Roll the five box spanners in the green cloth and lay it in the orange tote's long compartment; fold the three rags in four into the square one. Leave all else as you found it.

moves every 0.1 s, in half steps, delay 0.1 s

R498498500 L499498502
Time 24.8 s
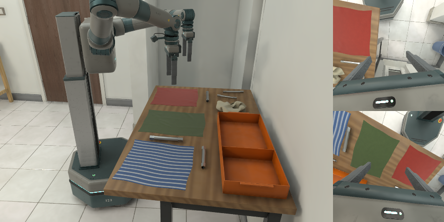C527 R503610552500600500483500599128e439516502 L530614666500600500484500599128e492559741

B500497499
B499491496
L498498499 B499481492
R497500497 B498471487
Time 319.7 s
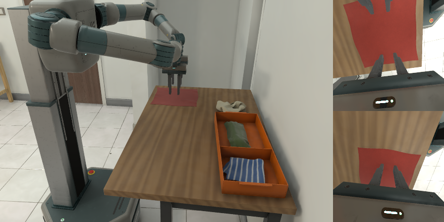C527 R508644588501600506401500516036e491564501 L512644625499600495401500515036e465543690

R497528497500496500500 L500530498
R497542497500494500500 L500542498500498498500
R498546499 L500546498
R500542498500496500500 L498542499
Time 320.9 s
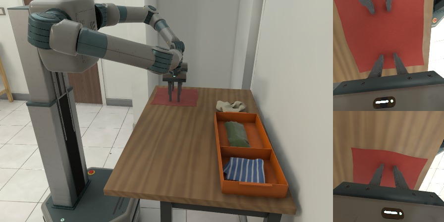C527 R508655587500600505401500512036e489571502 L512655625500600495401500513036e467548689

hold
R498500499 L498500499
R498504499 L498502499
R498506499 L498506499
R498506499 L498506499
L500506498
R498506499500500500496 L500506498500500500496
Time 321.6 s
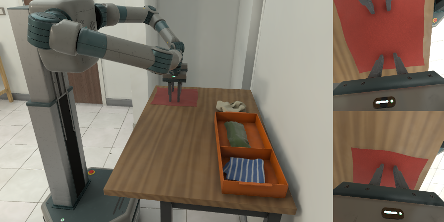C527 R508655587501600505401500513036e489571502 L512656625500600495401500513036e468549688

hold
R498504499
L498504499
R498504499500500502496 L498504499500500500496
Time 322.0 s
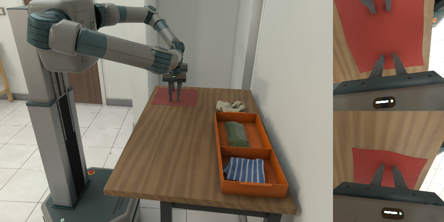C527 R508656587501600505401500513032e489571503 L513656625499600495401500513032e468549688

hold
hold
L498502499
R498504499500500500496 L498502499500500500496
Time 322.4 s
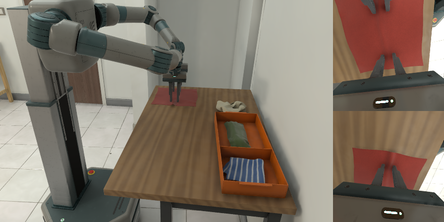C527 R508655587500600505401500513029e489571503 L513656625499600495401500513029e468549688

hold
L498504499
hold
R498504499502500500497 L498504499500500500496
hold
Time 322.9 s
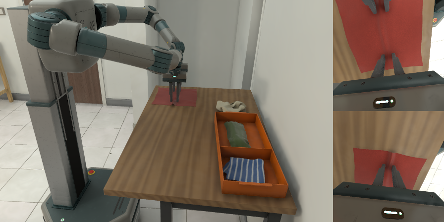C527 R508656588501600505401500513022e489571503 L513656625500600495401500513022e468549688

hold
hold
R498506499500500502496 L498502499500500500496
hold
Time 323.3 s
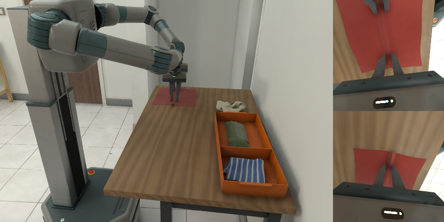C527 R508655588501600505401500513018e489571502 L513656625500600495401500513018e468549688

R498504499 L498504499
hold
R496504499500500500496 L498504499500500500496
hold
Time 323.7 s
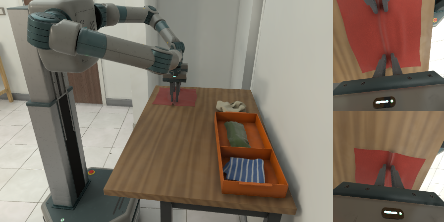C527 R508655588500600505401500513014e489572503 L513656624500600495401500513015e468549688

hold
L496504501
R495506497500498500493 L496504501498500500493
R497506497500498500493 L496504501500500500493
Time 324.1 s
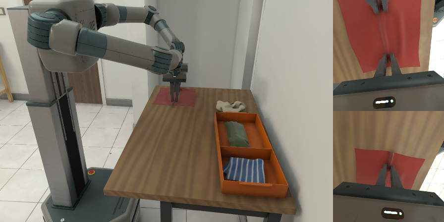C527 R508655588501600505401500513005e489571503 L513656624500600495401500513006e468549688

R497504497500500500495 L496504501500500500495
hold
hold
R497506497
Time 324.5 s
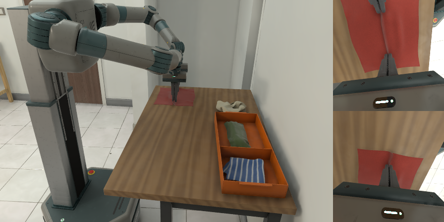C527 R508655588501600506401500512002e489572502 L513656625500600495401501513002e468549688

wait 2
R497494495 L498490499
R499480494497498503500 L500476498
R502458491 L502452493
R505434486498500500500 L506432490
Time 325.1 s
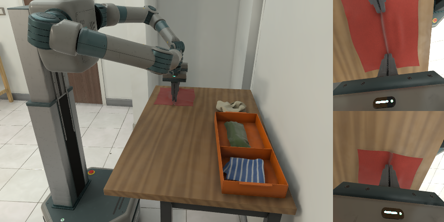C527 R508654587500600505401499512002e489570502 L513653624500600495401500513002e467548689

R507418478 L508416482
R511408469 L510408473
R515408459500500498500 L513408462
R517410449 L517410453500500498500
